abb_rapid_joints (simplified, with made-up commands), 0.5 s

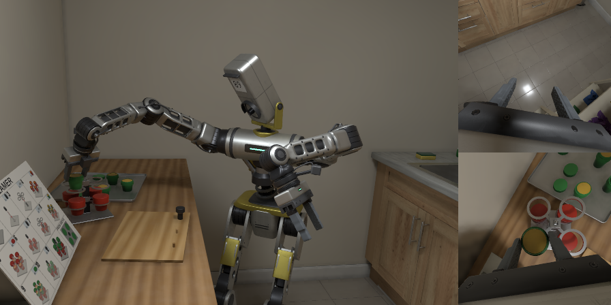R joints -53 141 27 53 -74 89 105, 500 -543 174, -17 -47 -87, -95 33 0, 54. L joints 116 25 -119 68 -94 99 114, 572 298 179, 11 58 -81, 98 -19 0, 72. Torso joints 363. Base. Camera 1516 439 607, -90 -36 -24, -38 92 4
T_ROB_R: MoveAbsJ [-53.3,140.8,27.5,52.7,-74.2,89.4,105.5], v10, fine, tool0;
T_ROB_R: g_MoveTo 53.8;
T_ROB_L: MoveAbsJ [115.9,24.6,-119.3,67.6,-94.3,98.8,113.5], v10, fine, tool0;
T_ROB_L: g_MoveTo 71.8;
Set_torso [362.9];
Set_base [0.0,0.0,0.0];

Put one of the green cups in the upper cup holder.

T_ROB_R: MoveAbsJ [-55.6,139.7,26.6,55.4,-74.4,85.5,108.3], v80, fine, tool0;
T_ROB_R: g_MoveTo 52.0;
T_ROB_L: MoveAbsJ [115.9,24.6,-119.3,67.7,-94.3,98.8,113.5], v10, fine, tool0;
